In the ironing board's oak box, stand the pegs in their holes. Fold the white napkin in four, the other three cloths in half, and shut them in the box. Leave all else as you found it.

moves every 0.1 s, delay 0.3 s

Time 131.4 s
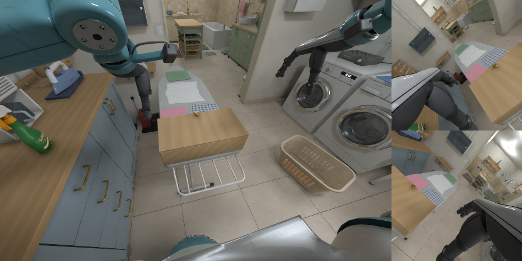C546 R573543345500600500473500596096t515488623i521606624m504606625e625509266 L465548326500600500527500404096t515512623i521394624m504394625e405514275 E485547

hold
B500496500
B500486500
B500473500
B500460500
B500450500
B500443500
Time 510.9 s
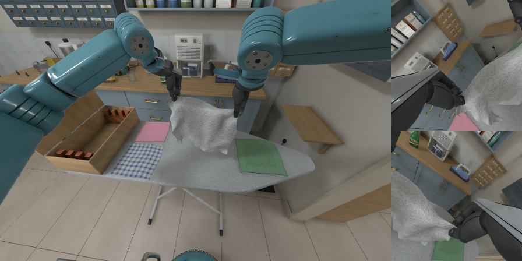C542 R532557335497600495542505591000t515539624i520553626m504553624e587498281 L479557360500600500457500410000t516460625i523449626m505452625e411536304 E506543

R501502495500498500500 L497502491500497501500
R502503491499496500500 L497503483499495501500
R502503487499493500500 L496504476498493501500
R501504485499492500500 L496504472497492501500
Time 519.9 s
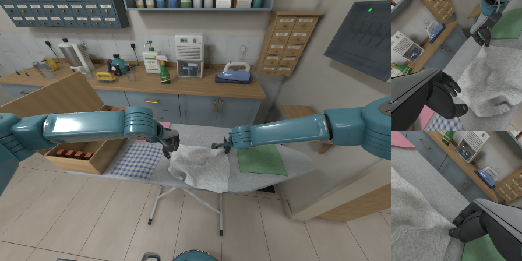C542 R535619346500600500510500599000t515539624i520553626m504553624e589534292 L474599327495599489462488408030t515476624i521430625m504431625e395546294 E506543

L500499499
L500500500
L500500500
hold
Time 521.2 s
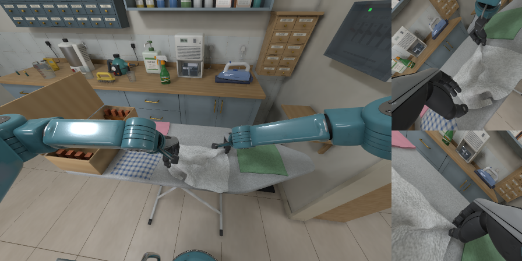C542 R535619346500600500510500599000t515539624i520553626m504553624e589534292 L477601319496599490475489404032t515476624i521430625m504430625e397548296 E506543

L508507490502487500500i500499500
L508508491502487500500
L507509491502487500500
L505510493503489500500
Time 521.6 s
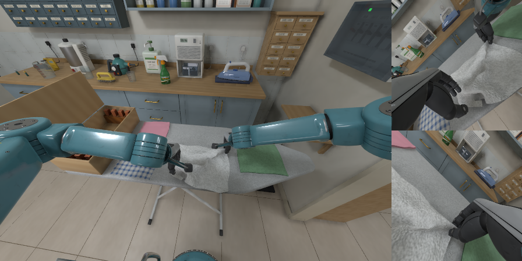C542 R535619346500600500510500599000t515539624i520553626m504553624e589534292 L480604315499600492495492400033t515477624i521429625m504429625e404552299 E506543

L504510495503490500500
L504511497502491501500e515505504
L504511498502491501500e516502504
L503511498502493501500e513501504
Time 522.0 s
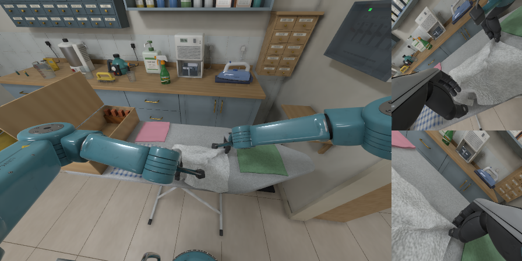C542 R535619346500600500510500599000t515539624i520553626m504553624e589534292 L483609312501600497514497401034t515477624i521429625m504429625e414559301 E506543

L502511498502494500500e510502503
L501511499
L500510500
L500511499
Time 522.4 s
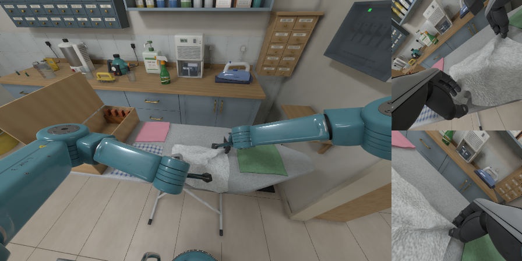C542 R535619346500600500510500599000t515539624i520553626m504553624e589534292 L484613311500600500525500403034t515477624i521429625m504429625e419560303 E506543

L500510500
L500507500
L500504500
L500502500
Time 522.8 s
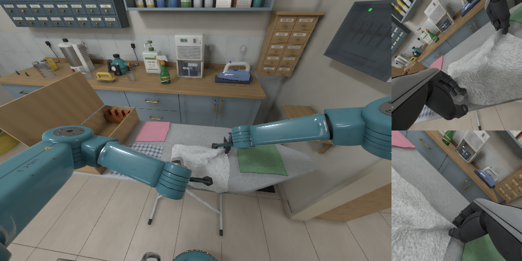C542 R535619346500600500510500599000t515539624i520553626m504553624e589534292 L484618311500600500526500403034t515477624i521429625m504429625e420562302 E506543

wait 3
Rt501513495i500491496m500498499
Rt501502498i501502499m500506500
Rt500489500i501514500m500514501
Rt500485500i501517500m500515501
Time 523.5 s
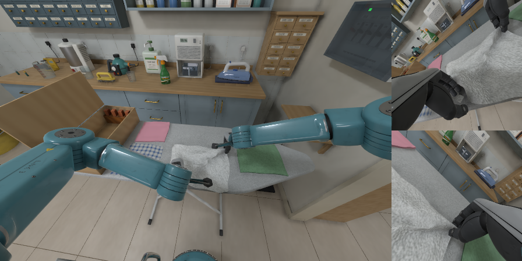C542 R535619346500600500510500599000t515539624i520553626m504553624e589534292 L484619311500600500526500403034t515477624i521429625m504429625e420562302 E506543

Rt500484501m500512501
Rt500492500m500505500
Rt500497500
hold
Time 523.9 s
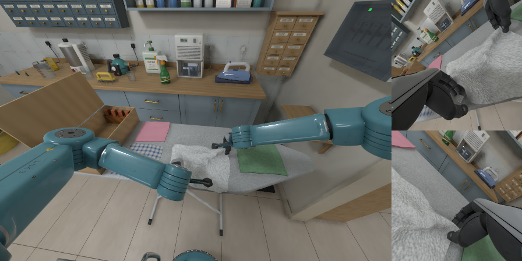C542 R535619346500600500510500599023t515528624i521567625m504567625e589534292 L484619311500600500526500403034t515477624i521429625m504429625e420562302 E506543

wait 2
R500498500
R500495500499500500500 L499500500499500499500
R500490501498500500500 L499499501499501497500
R500485502497500500500 L499498501498502496500
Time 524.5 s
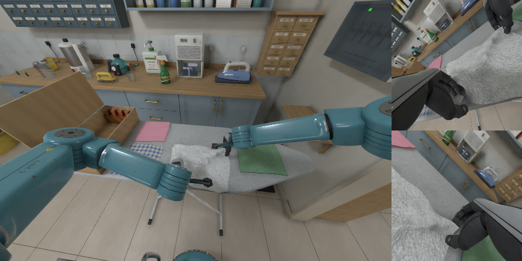C542 R535619346500600500510500599032t515523624i521570625m504570625e589534292 L484619311500600500526500403034t515477624i521429625m504429625e420562302 E506543

R500483502496500500500e499485499 L498498501498502496500
R500484500496500500500 L498498501498502496500
R499487495496500501500 L498498501497502495500
R497491489496500501500 L498499501497502495500
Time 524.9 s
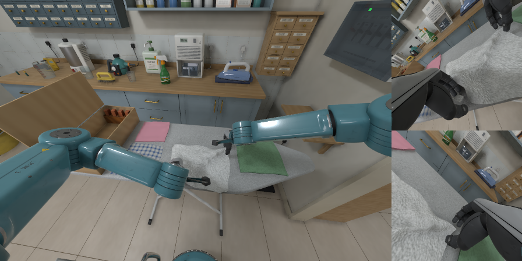C542 R535614347500600497510503599032t515523624i521570625m504570625e589530291 L484618311504600498524497403034t515477624i521429625m504429625e416562301 E506543

R496496482496500500500 L498499500497502495500
R495500477496500500500 L498499500497502496500
R495501475496500501500 L498498500497502496500
R495501475495500501500e503496498 L498498500497502495500
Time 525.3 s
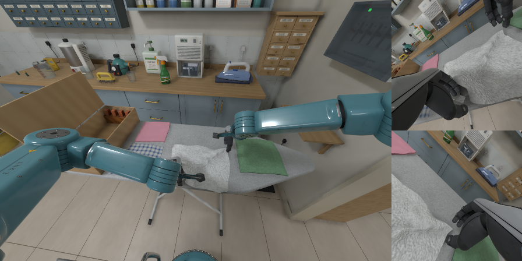C542 R534610345499600492510508599032t515523624i521570625m504570625e590527291 L483618311510599494521492403034t515477624i521429625m504429625e412561300 E506543

R494501474495499500500e500494499 L498499500497502495500
R494501474495499500500e501497499 L498499500497502495500
R494502474495500500500e502498499 L498499501498502496500
R495502475495500500500e502497499 L498499501498502496500
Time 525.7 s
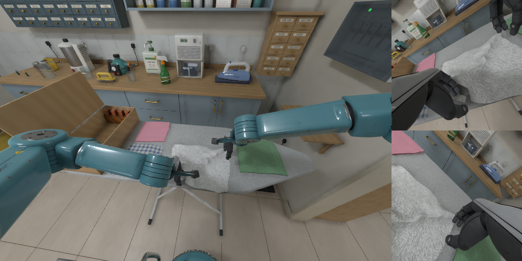C542 R532610333498599485510515598032t515523624i521570625m504570625e592525290 L483617311517598489517486402034t515477624i521429625m504429625e405560297 E506543

R494501475495499500500 L498499500497502495500
R494502474495499501500 L497499500497502495500
R495502476496500501500 L498499500497502496500
R496503479497500500500 L498499501498501497500
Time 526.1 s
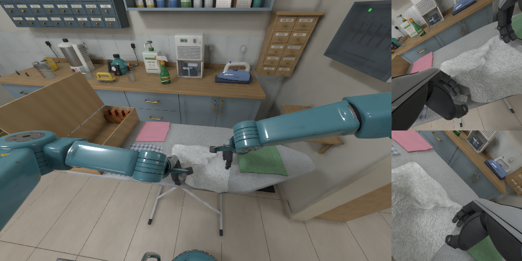C542 R530610322498598478509522597032t515523624i521570625m504570625e592525290 L482617311523596485513481403034t515477624i521429625m504429625e400559295 E506543

R496506485498500500500 L499501501499501498500
R497508489 L499502500
R498509492 L499502500
R499509493 L500502500
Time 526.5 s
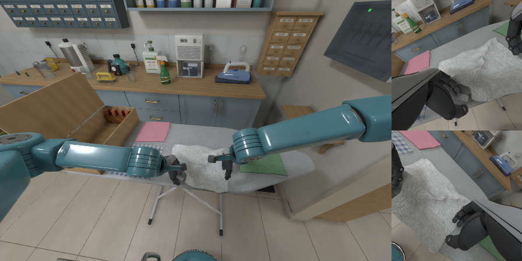C542 R528611313498596474508526596032t515523624i521570625m504570625e592526290 L481617311528594481510477403034t515477624i521429625m504429625e397558293 E506543

R499509494e497503502 L500503500
R499509496 L500503500
R499508498 L500503500
R500508499 L500503500
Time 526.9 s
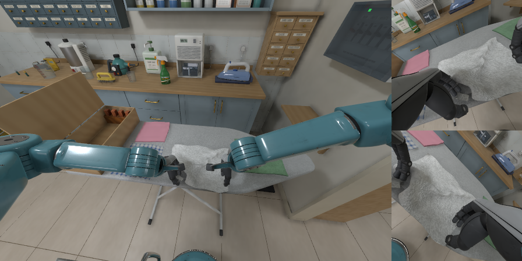C542 R527615308498596473508527596032t515523624i521570625m504570625e591529291 L481618311528594480509477403034t515477624i521429625m504429625e397559292 E506543

R500507500 L500504500
R500506500 L500504500
R500505500
R500503500 L500501500
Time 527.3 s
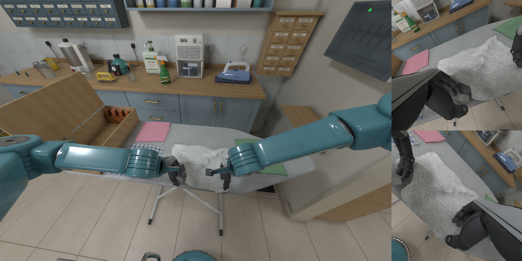C542 R527618307498596473508527596032t515523624i521570625m504570625e590530291 L481619311528594480509477403034t515477624i521429625m504429625e397559292 E506543

L500501500
R500501500
hold
hold
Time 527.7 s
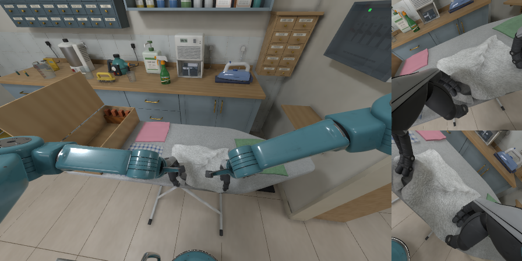C542 R527620307498596473508527596032t515523624i521570625m504570625e590532291 L481620311528594480509477403034t515477624i521429625m504429625e397560292 E506543

hold
L499501499
R500501499 L498501499
L497501499m500499500e498496500
R501502497 L495501498499502500500
R502502496 L493501497499503500500
R502502494499500500500 L491501497500504500500m499499501
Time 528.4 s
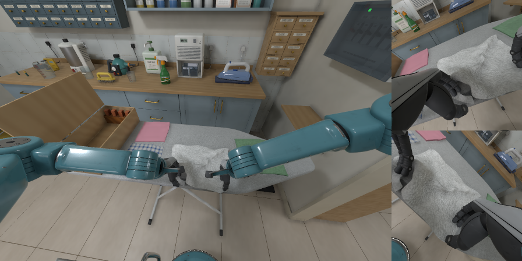C542 R527620307498596473508527596032t515523624i521570625m504570625e590532291 L481620311528594481509477403033t515477624i521429625m504429625e396559292 E506543

R502502494i499500501 L490501497500504500500
R502502494 L490501497500504500500m499498501
R502502494 L491501496500504500500
R502502494 L491501496499504500500
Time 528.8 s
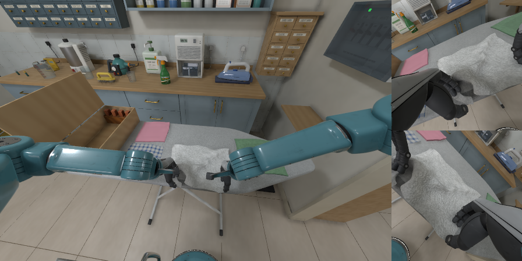C542 R527620306497596473508527596032t515523624i521571625m504570625e591532291 L478620310528594479504477403033t515477624i521429625m504429625e394558290 E506543

R502503494 L490501497499504500500m500498501
R502503494 L490502497500504500500
R502503494 L491502497500504500500
R502503494i500499499 L491502497499504500500
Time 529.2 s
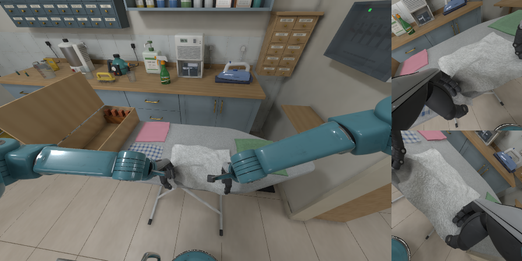C542 R528620304497596473508527596032t515523624i521571626m504570625e591532291 L474620308526594477498477403034t515477624i521429625m504429625e389556287 E506543

R502503494 L490502498499504501500
R502502494 L491501498500504501500
R502502495 L491501498500504500500
R501502495 L491502498499503500500
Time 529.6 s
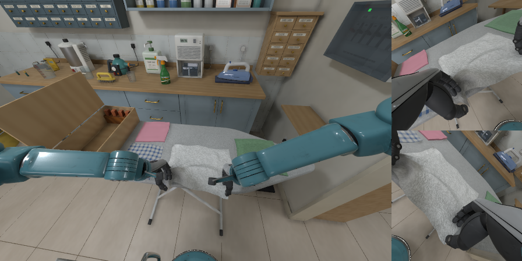C542 R528620302497596473508527596032t515523624i521570625m504570625e592532290 L470620307525594476492477403034t515477624i521429625m504429625e385555283 E506543

R501501495 L491502498499503500500m499498501
R501501496i501500500 L494502498
L495502498500502500500
hold
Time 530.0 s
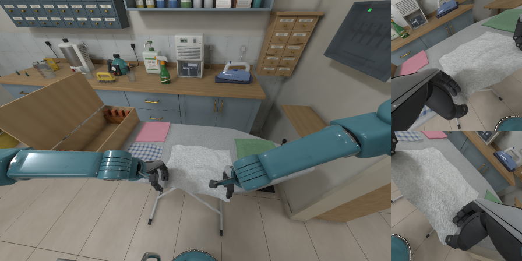C542 R529620300498596473508527596032t515523624i521570625m504570625e593532290 L466620306524594474487477404034t515477624i521429625m504429625e381553280 E506543

R500502499
Ri500500501 L499502500
hold
hold
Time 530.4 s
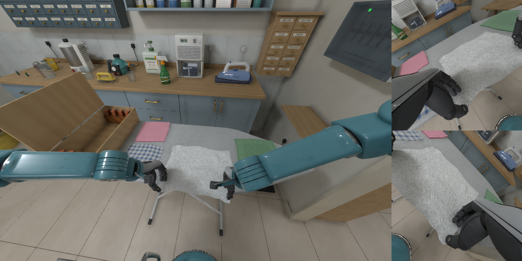C542 R529620300498596473508527596032t515523624i522570625m504570625e593532290 L465620306523594474485477404034t515477624i521429625m504429625e380552278 E506543

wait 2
Ri499501500
hold
Rt500499500i499502500m500501500 Lt500501500m499497501
R500500499500500500500 L499500499500499502500
R501499498501500500500t500497500i500504500m500503500e498497500 L499499499501499503500t500503500i500498500m499495501
R501495499502500499500i500504500 L501495500502500505500m499495501
R500492500503500499500t500497500i500505500m500503500 L501492500503500507500t500503500i500497500m499495501
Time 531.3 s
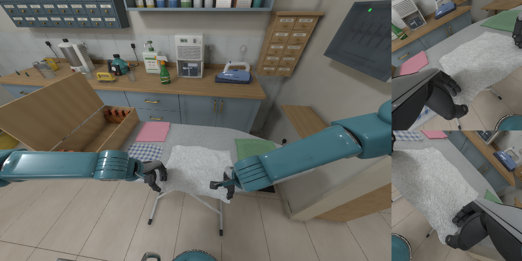C542 R529620300497596473508527596033t515523624i521570625m504570625e593532290 L465620306523594474485477404034t515478624i521429625m504429625e381552279 E506543

R499490500504500500500t500497500m500503500 L502490500504499507500t500503500i500497500m500498500
R499490499504500500500t500497500m500503500 L502490499504499507500i500497500m501500499
R500493500503500500500 L501492499503499506500
R500496500502500500500 L501495500502500504500
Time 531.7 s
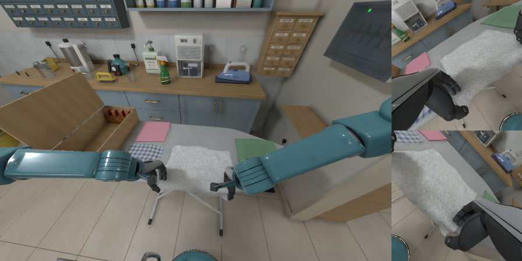C542 R529619300498597476508524597039t515520624i521575625m504573625e593531290 L465618306517596477487479403040t515480624i521427625m503423626e383552281 E506543

R500498500
hold
hold
hold
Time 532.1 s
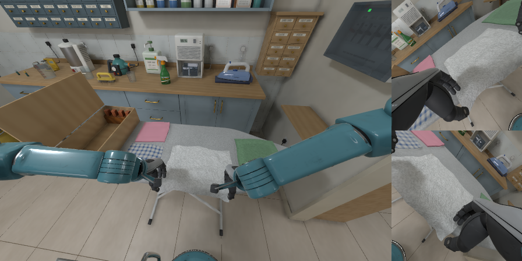C542 R529616300498598481508519598044t515518624i521576625m504576625e593530290 L465615306509598482490483402044t515482624i521424625m504423625e386552285 E506543

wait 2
B499501500
B491502500
B477505501
B463509501
B453511501
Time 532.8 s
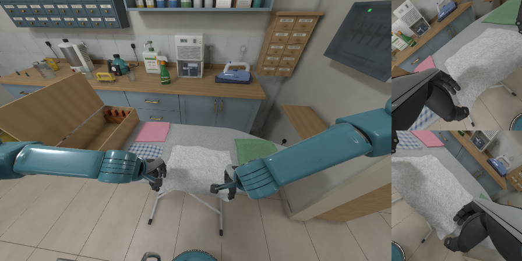C543 R529615300498598481508519598044t515518624i521576625m504576625e593529289 L465615306509598482490483402044t515482624i521424625m504423625e385552284 E506543

B449512501
B452511501
B460509501
B474506501
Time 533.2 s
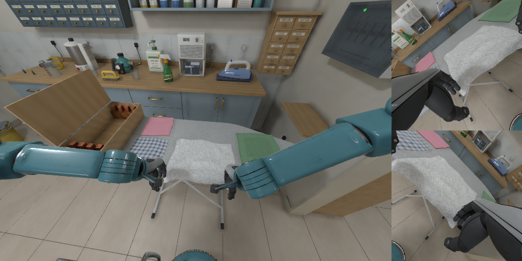C542 R529615300498598481508519598044t515518624i521576625m504576625e592530287 L466615306509598482489483402044t515482624i521424625m504423625e385552282 E506543

B490503500
hold
hold
hold
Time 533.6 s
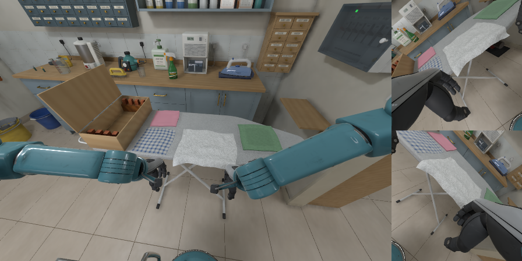C542 R529615300498598481508519598044t515518624i521576625m504576625e593530291 L466615306509598482489483402044t515482624i521424625m504423625e386552286 E506543

hold
hold
hold
hold
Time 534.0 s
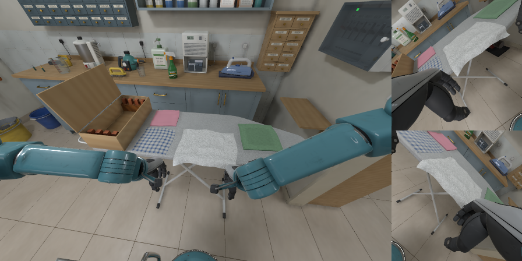C542 R529615300498598481508519598044t515518624i521576625m504576625e593530290 L465615306509598482490483402044t515482624i521424625m504423625e386552285 E506543

hold
R501501501502500500500 L501501501502500500500
R501502503504500500500 L502502503504500500500
R502503505507500499500 L505503505507500500500
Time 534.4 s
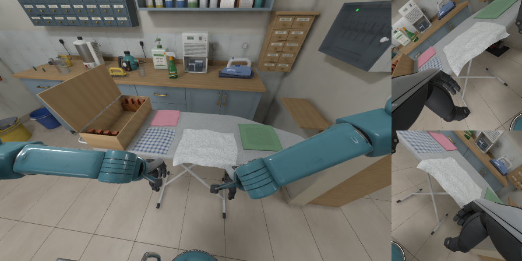C542 R529615300498598481508519598044t515518624i521576625m504576625e593530290 L465615306509598482490483402044t515482624i521424625m504423625e386552285 E506543

R503504506509500499500 L506504507509500501500
R505506507511501499500 L507506508511500501500
R506506507512501499500 L508506509512500501500
R505506508512500498500 L507506508512499501500
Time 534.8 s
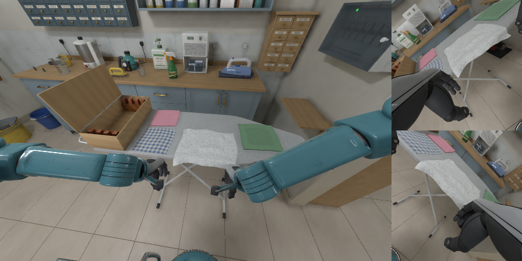C542 R530616302499599488508512599044t515518624i521576625m504576625e593532290 L467616308509599489489490401044t515482624i521424625m504423625e388555286 E506543

R504506508513500498500 L507506508512499500500
R504506508513501499500e502523499 L508506509512500500500
R504506508512501499500e506528496 L508506509512500501500
R506506508512500499500e506527494 L508506509512500501500
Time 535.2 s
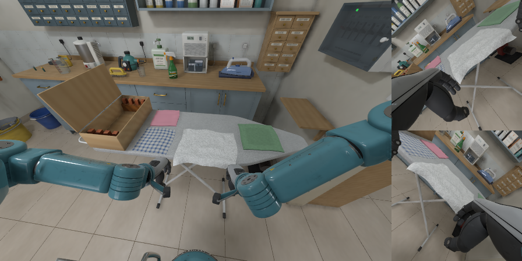C542 R532619305500600503509497600044t515518624i521576625m504576625e592535291 L469618311507600504490505401044t515482624i521424625m504423625e391559288 E506543

R505506508512500499500e502522496 L508507508512500501500
R505506508512500499500e501521495 L507507509512500501500
R504507508512501498500e502524494 L507506509512500500500
R505507508512501498500e503526492 L506506509512500500500
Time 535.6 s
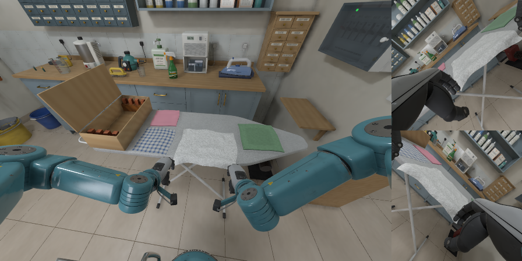C542 R534621310502597523510477597044t515517624i521576625m504576625e593547289 L473621317506597524490524403044t515482624i521424625m504423625e397566289 E506543

R504506507512500499500e503524492 L506506508511500500500
R503505507511500499500e502519493 L504505507510500500500
R501505507509500499500e500516494 L501504506509499500500
R500504506509500499500e499515495 L500504506509500499500
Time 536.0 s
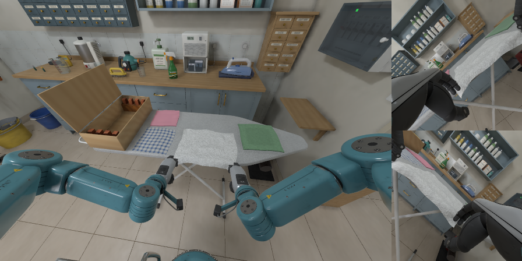C542 R536624314505592540510460591044t515517624i521576625m504576625e594557286 L476623321505592540490540409044t515482624i521424625m504423625e401571290 E506543

R500504506509500499500e498514495 L501504506509500499500
R501504506509500499500e498513495 L501504506508500499500
R501503505508500499500e499512495 L501504506508500499500
R500503504506500500500e500511495 L500503504506500499500
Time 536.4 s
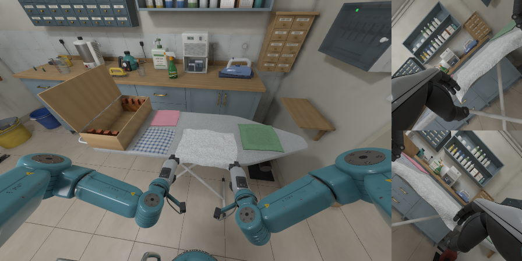C542 R537625317506585552509447585044t515517624i521576625m504576625e594564284 L477625324506585552490553415044t515482624i521424625m504423625e403574289 E506543

R500501503504500500500e501508495 L500502502504500499500
Re502504497
hold
R500501500
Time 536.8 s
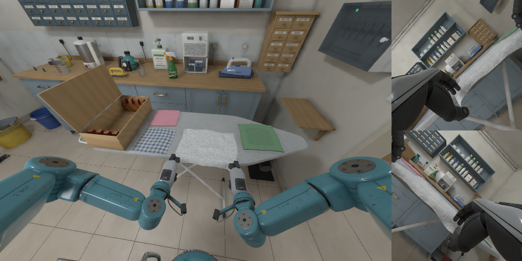C542 R537626319507579561509439579044t515517624i521576625m504576625e594569282 L477626327507579560491561421044t515482624i521424625m504423625e404576288 E506543

hold
hold
R500500501 L500500501
R500500503e503503496 L501501503
R501500505e505504494 L501502505
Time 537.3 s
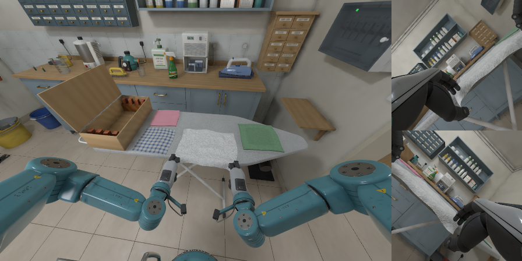C542 R537626320507579562509438578044t515517624i521576625m504576625e594569282 L477626327507579561491562422044t515482624i521424625m504423625e405576288 E506543

R501501507e505504495 L502502506
R501500508e504503496 L502501507
R501500508e504503496 L502500508
R501499508e504502496 L502499508
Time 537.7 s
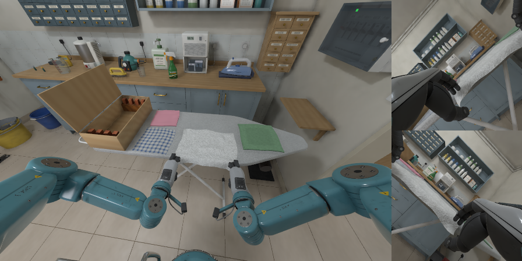C542 R537627321507579561509438578044t515517624i521576625m504576625e595570280 L477627328507579561491562422044t515482624i521424625m504423625e405576289 E506543

R501499508t500502500i500497500m500498500e503502497 L502499507t500498500i500502500m500503500
R501499506t500505500m500499500e502501498 L501498506t500495500i500503500m500502500
R500499503t500502500m500498500 L500499504t500498500i500502500m500502500
R500499501t500506500i500496500m500498500 L500499502t500494499i500504499m500502499
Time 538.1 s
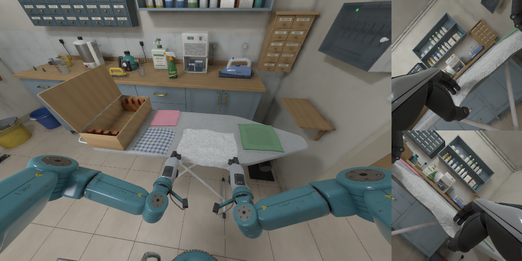C542 R537626325507579561509438578044t515518624i521576625m504576625e597571279 L478626331507579561491562422044t515482624i521424625m504423625e406576289 E506543

Rt500499500i501500500m500499500 Lt500501500i499500500m500501500
Rt500501500i501498500m500498500 Lt500499500i500502500m500503500
Rt500501500i500498500m500499500 Lm500501500
Rt501508499i500493499m500497500 L500499500t501492499i500506499m500503499
